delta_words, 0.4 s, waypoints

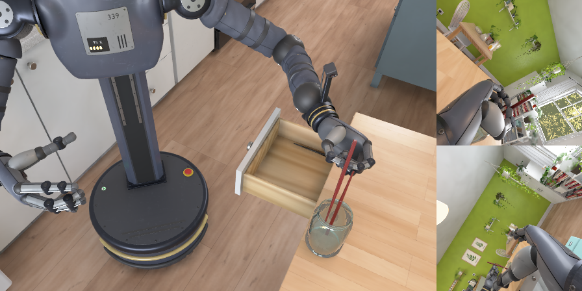R -241 488 391, 94 -16 29, 29 -3 -96, 96, tips 15 -12 123, 21 106 124, 4 106 125, -13 107 122, -28 104 102. L 238 564 436, -35 -8 -93, -93 -11 35, 0, tips 17 -36 107, 19 -53 108, 6 -44 67, -10 -42 60, -21 -41 54. Camera 905, 0 75 66, 100 0 0

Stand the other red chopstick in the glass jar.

R right 0 L left 8 down 40 near 21 tipaway 12 tipright 4 open 1t500497498i500502499m500500499r500500499l500500500
